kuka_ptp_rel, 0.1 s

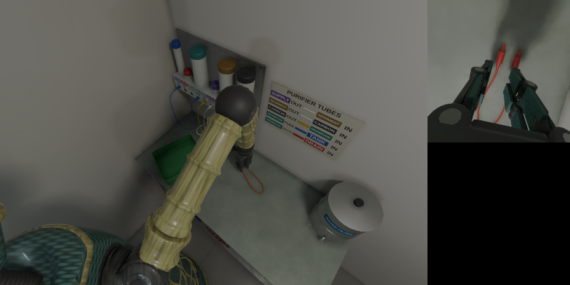R joints 129 32 -18 105 -10 -16 -55, 601 -576 68, 3 2 -100, 48 -88 0, 30. Torso joints 790. Base. Camera 18 -454 1174, 57 3 -82, -5 -100 -7

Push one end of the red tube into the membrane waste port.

PTP_REL {A1 -1.16, A2 0.27, A3 0.53, A4 -0.42, A5 -0.04, A6 0.59, A7 0.04}
